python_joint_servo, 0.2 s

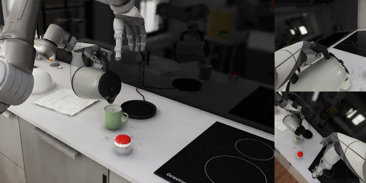R joints 142 15 92 114 -107 -96 -100, 333 -454 433, 0 0 -100, 100 0 0, 104, tips 9 -10 133, 25 112 135, 7 113 135, -11 113 131. L joints 89 34 -78 110 42 -44 86, 608 -195 251, 3 -47 -88, -77 55 -32, 0, tips 24 -80 122, 25 -85 104, 6 -53 80, -13 -49 76. Torso joints 741. Camera -430 -835 661, 84 37 -39, 42 -91 5
right.servo_j([2.485, 0.259, 1.604, 1.995, -1.871, -1.674, -1.752])
right.gripper.move(0.104)
right.move_thumb(0.009, -0.010, 0.133)
right.move_index(0.025, 0.112, 0.135)
right.move_middle(0.007, 0.113, 0.135)
right.move_ring(-0.011, 0.113, 0.131)
left.servo_j([1.559, 0.593, -1.361, 1.916, 0.732, -0.761, 1.504])
left.gripper.move(0.000)
left.move_thumb(0.024, -0.080, 0.122)
left.move_index(0.025, -0.085, 0.104)
left.move_middle(0.006, -0.053, 0.080)
left.move_ring(-0.013, -0.049, 0.076)
torso.move(0.741)

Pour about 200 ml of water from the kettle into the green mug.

right.servo_j([2.484, 0.260, 1.604, 2.001, -1.870, -1.671, -1.758])
left.servo_j([1.578, 0.593, -1.368, 1.917, 0.748, -0.778, 1.487])
left.move_thumb(0.028, -0.095, 0.110)
left.move_index(0.025, -0.079, 0.103)
left.move_middle(0.006, -0.053, 0.078)
left.move_ring(-0.013, -0.051, 0.072)
torso.move(0.743)
